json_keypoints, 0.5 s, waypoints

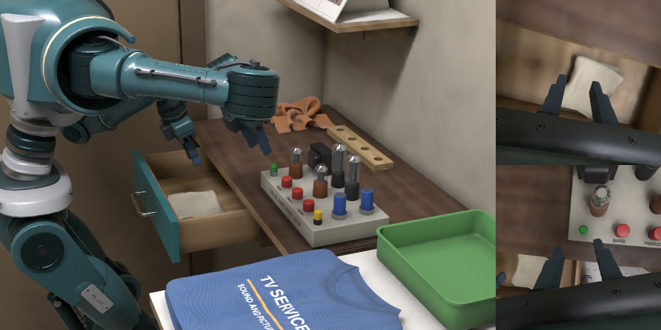R 416 -164 923, 42 9 -90, 17 -99 -2, 42. L 350 64 820, 34 -2 -94, -8 -100 -1, 34. Base. Camera -286 -1537 1567, 40 82 -41, 90 -44 -1
{"right": {"points": [365.1, -175.2, 1031.3, 410.7, -133.8, 923.8, 421.4, -195.0, 922.7]}, "left": {"points": [309.6, 66.1, 933.1, 348.4, 37.4, 820.0, 352.5, 90.9, 820.6]}, "base": [0.0, 0.0, 0.000]}

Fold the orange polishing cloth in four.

{"right": {"points": [412.1, -93.9, 1030.4, 466.9, -42.7, 931.1, 485.3, -105.9, 930.5]}, "left": {"points": [309.7, 66.2, 933.0, 348.5, 37.4, 819.9, 352.6, 90.9, 820.4]}, "base": [0.0, -0.1, 0.000]}
